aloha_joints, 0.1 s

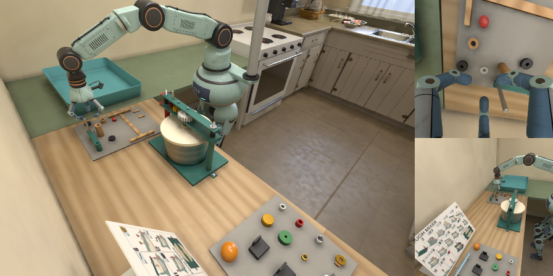R joints 7 63 50 1 61 -80, 665 -86 94, 0 0 -100, 30 95 0, 47, tips 0 -31 132, 27 15 132, -27 16 132. Torso joints 306. Base. Camera 828 817 661, -55 -53 -64, -74 67 7
[0.125, 1.097, 0.877, 0.011, 1.068, -1.394, 0.33, 0.000, -0.031, 0.132, 0.027, 0.015, 0.132, -0.027, 0.016, 0.132, 0.306, 0.000, 0.000, 0.000]

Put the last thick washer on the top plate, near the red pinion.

[0.125, 1.102, 0.875, 0.011, 1.064, -1.393, 0.33, 0.000, -0.031, 0.132, 0.027, 0.016, 0.132, -0.027, 0.016, 0.132, 0.306, 0.000, 0.000, 0.000]
